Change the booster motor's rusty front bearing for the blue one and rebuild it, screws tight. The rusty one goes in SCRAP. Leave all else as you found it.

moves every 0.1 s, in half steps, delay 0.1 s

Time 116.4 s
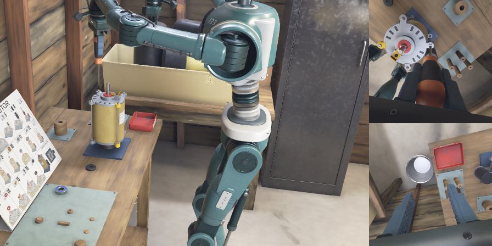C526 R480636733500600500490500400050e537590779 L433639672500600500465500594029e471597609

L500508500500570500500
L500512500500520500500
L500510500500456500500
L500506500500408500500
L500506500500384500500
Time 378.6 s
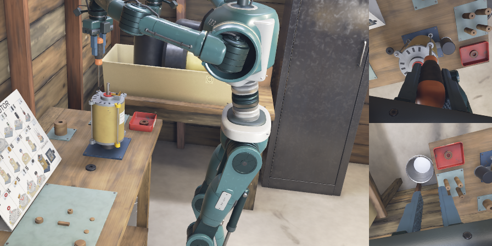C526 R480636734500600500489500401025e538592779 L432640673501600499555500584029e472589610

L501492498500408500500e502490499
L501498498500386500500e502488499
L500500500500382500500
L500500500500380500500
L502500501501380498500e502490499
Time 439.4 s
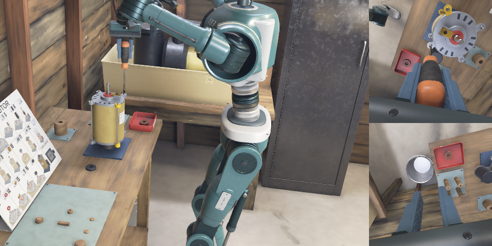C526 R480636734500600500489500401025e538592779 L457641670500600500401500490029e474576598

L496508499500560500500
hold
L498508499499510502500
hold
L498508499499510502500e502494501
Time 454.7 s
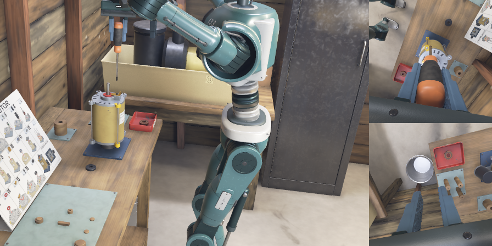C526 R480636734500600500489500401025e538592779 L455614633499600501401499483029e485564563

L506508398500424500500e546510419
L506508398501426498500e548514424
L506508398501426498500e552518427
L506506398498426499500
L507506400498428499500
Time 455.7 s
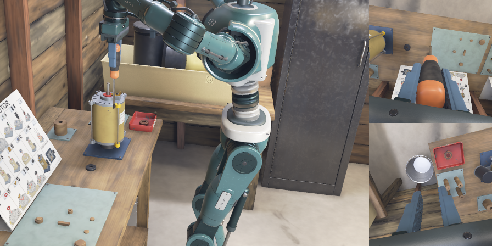C526 R480636733500600500489500401025e538592779 L459618584499600500484500401029e509575529

hold
L500500500500500500500
hold
hold
B500503500
B500508500
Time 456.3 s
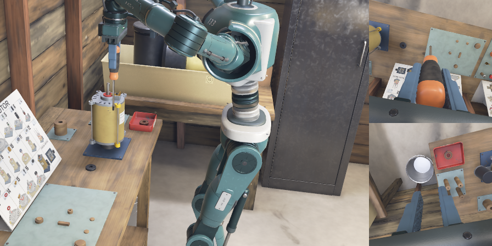C526 R480636734500600500489500401025e538592779 L459618582499600500489499401029e510576528

L501500498 B500514500
B500519501
B499524501
B499528501
B499531500
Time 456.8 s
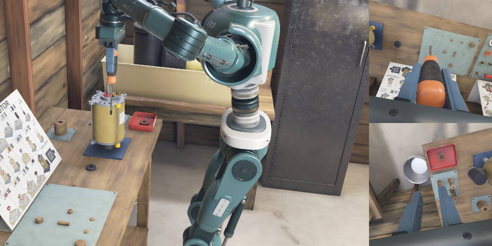C526 R479636724500600500490500401025e537592771 L459618573499600499489499401029e509576520

B500534500
B500536501
B499537501
B499537501
B499537501
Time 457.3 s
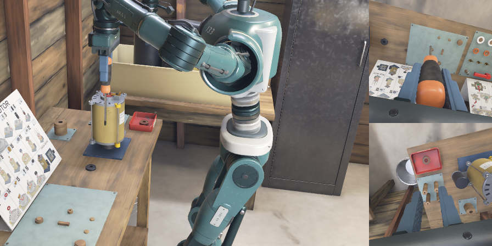C526 R477636705500600500490500401025e536592753 L457618554499600500490500401029e508576502

B499535501
B499532501
B500529501
B500525500
B500520500
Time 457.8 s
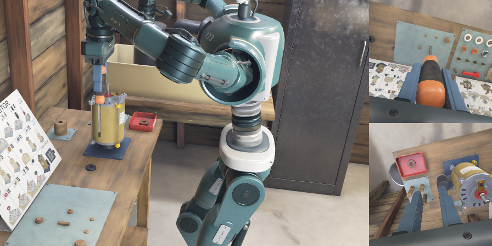C526 R475636688500600500490500400025e534592735 L456618536499600500490500401029e507576484

B500515500
B500510501
hold
hold
hold
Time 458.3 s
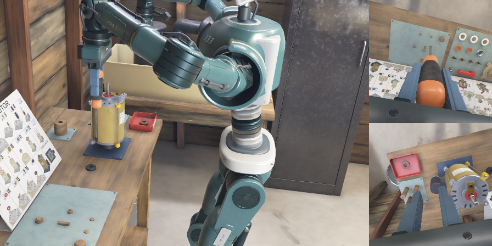C526 R474636682500600500490500400025e533592728 L456618530499600500490500400029e506576476

hold
hold
hold
hold
hold
R499500489497492503535 L501504511502500499500
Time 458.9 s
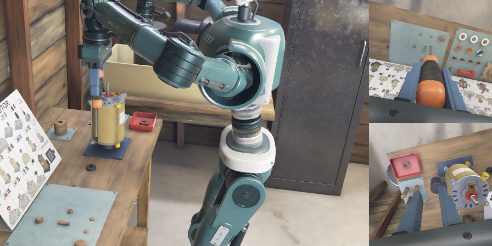C526 R475636682500600500490500400025e533592728 L456618531499600500490499401029e506576477

R495502474493482509500 L504512524506500500500
R492504454488468513500 L508522546513500499500
R489504437484456520500 L511532565519502497500
R488504424481450524500 L514540583524502496500
R487504420478446525500 L516544592528502496500e478506512
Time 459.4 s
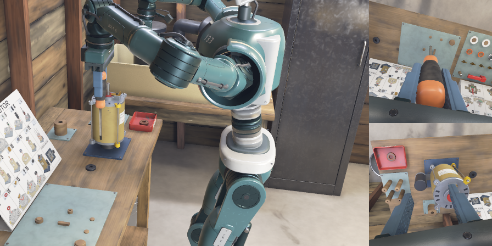C526 R473636673491599491512493401058e532593728 L457623540500600508490508401029e504577478

R488504418478444525500 L517546596530500498500e475508514
R488504416478444525500 L517546596530500498500e472508517
R491504414478444525500 L515544596528502496500
R491502414478444525500 L515544596528502496500
R490502416478442527500e477504493 L517544596530502496500
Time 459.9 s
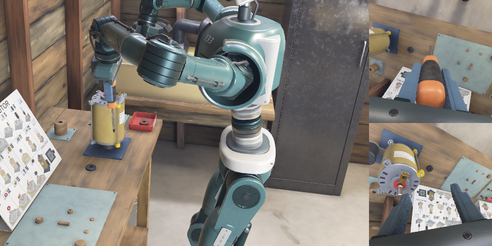C526 R470637651480592466560484422060e529594727 L460635564503595532489532406029e497579482

R492502417478442525500 L515544596530500498500
R495502415478444525500 L517544596530500498500e457520534
R495504415478446525500 L515542594528502497500e456522537
R494512419481452522500 L513538585526502497500e460522539
R495520424484460518500 L512532576524500496500
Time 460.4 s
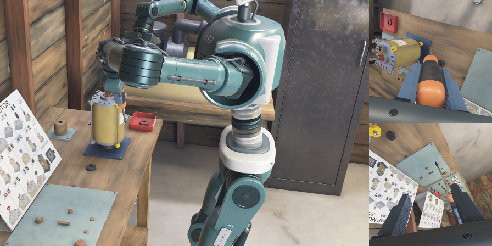C526 R469638629485578440593492465060e520597724 L464646590506584555489555417029e485584490

R496526434488472513500 L508524554518500497500
R496528447492484508500 L505514533513500499500
R498532456496492505500 L502506515
R497536460499496502500
R496538462500498500500e464508473
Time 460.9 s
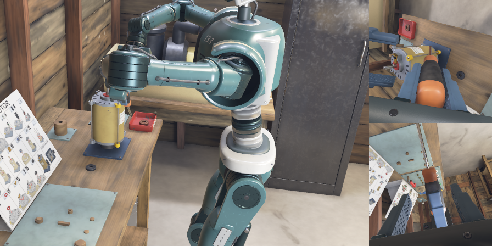C526 R468644613492571430599500488060e508602717 L466652602507575566490566426029e479589496

R494538463e467508476
R496532470e473508478
R498526479499500502460e480506484
R499512487499500502460
R499504496500500500460
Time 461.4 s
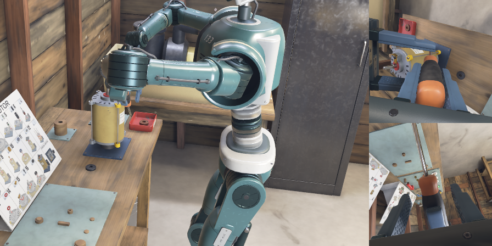C526 R467653604493571430599500490058e500604711 L466652602507575566490566426029e479588496

R500500500500500500460
R500500500500500500460
hold
hold
hold
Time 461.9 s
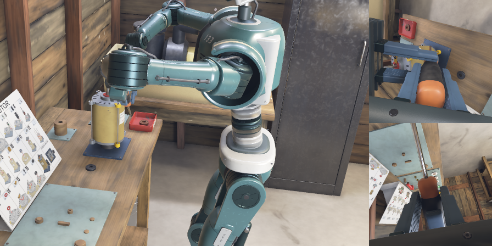C526 R467654604493571430599500490029e500604710 L466652602507575566490566426029e479588496

L500500500500500500526
hold
hold
hold
hold
hold
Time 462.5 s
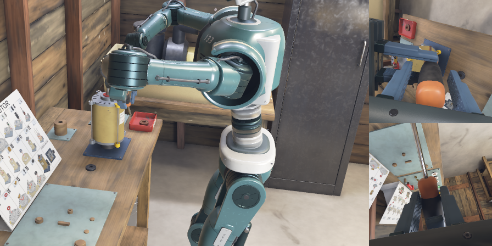C526 R467654604492571430599500489029e500604710 L466652602507575566490566426055e479588496

L499496498
L499488489
L496472476
L494454461
L492442446498500499500
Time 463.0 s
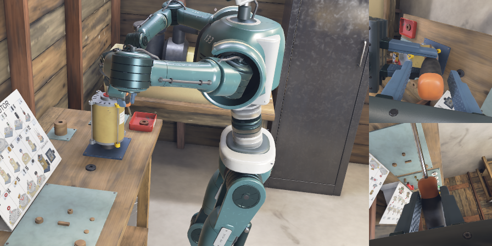C526 R467654604493571430599500490029e500604710 L465648599507575566490566426055e481588494

L492436433494500500500
R500506500504500499500 L491442423487500503500
R501518498511500499500 L488452411476500504500e544478469
R499538496521500498500 L484462402468500503500e540472476
R500564494535502495500 L483468400463500504500e534474483
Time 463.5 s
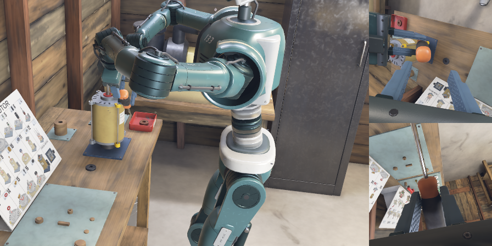C526 R467656603493574433599500490029e498604709 L463633579505583556489556418055e493585482

R500586494547502495500 L481470397462500504500e529478487
R500600492555500495500 L480470395460498503500e523480492
R500604492557500495500 L480468395460498503500e521480493
R502604492555502495500 L480466395459498505500e518482495
R502602494547502495500 L482468401461498506500e516484496
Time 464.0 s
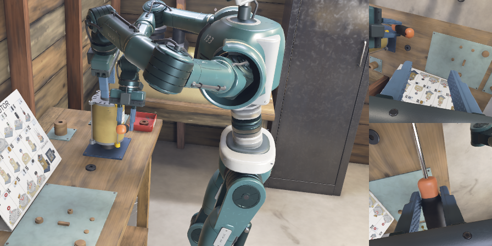C526 R467681601497596472599500489029e483601688 L459625552503597526489526404055e501580478

R502602494538500496500 L484470410463498504500e513486497
R501602496528500497500 L485476427470500502500e509490498
R501600498517500499500 L489484449481500501500e506492500
R500596500508500500500 L496492472489500501500e504494501
R500588500 L499496489e502498501
